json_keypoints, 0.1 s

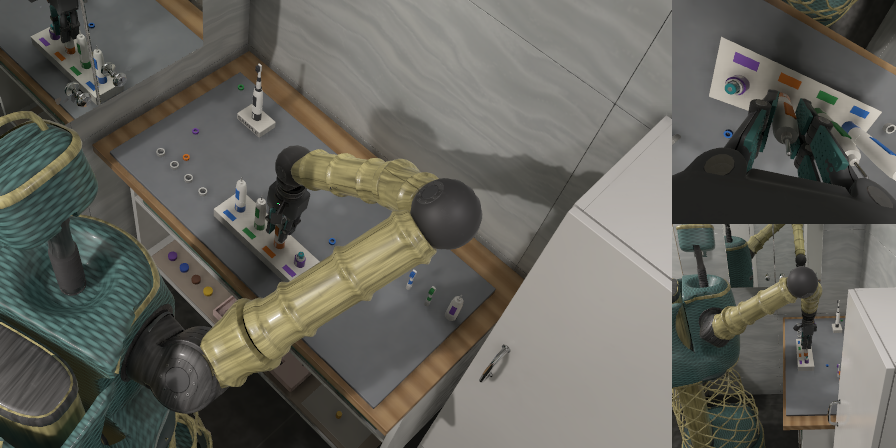R 550 -140 116, -4 5 -100, 16 99 4, 24. Base. Camera -406 -568 1688, 54 17 -82, 47 -88 13
{"arm": {"points": [555.5, -145.6, 236.1, 546.7, -161.5, 115.4, 554.0, -118.0, 117.2]}, "base": [0.0, 0.0, 0.000]}

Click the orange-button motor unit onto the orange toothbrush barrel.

{"arm": {"points": [554.6, -146.7, 235.8, 547.9, -150.0, 115.6, 551.2, -130.3, 116.6]}, "base": [0.1, 0.0, 0.001]}
